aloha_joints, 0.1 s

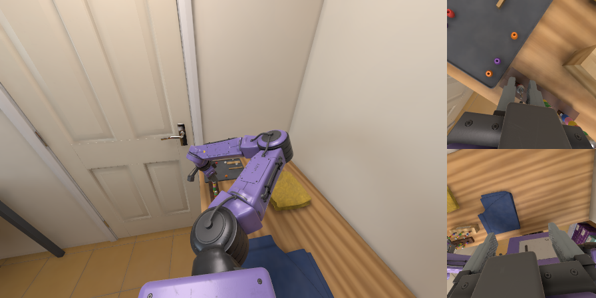R joints 148 2 83 62 88 145 -170, 355 46 496, 0 0 -100, 0 -100 0, 94. L joints 112 40 -86 114 129 -96 -100, 69 667 67, 33 18 -93, 48 -88 0, 22. Torso joints 698. Base. Head 84 33. Camera 59 89 634, 9 83 -55, 99 -10 0
[1.961, 0.704, -1.506, 1.982, 2.248, -1.667, -1.739, 0.23, 2.590, 0.035, 1.448, 1.083, 1.530, 2.539, -2.976, 1.00, 0.698, 0.000, 0.000, 0.000, 1.466, 0.577]

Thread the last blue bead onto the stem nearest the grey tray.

[1.966, 0.697, -1.517, 1.988, 2.244, -1.675, -1.734, 0.31, 2.590, 0.035, 1.448, 1.084, 1.530, 2.539, -2.975, 1.00, 0.698, 0.000, 0.000, 0.000, 1.465, 0.577]
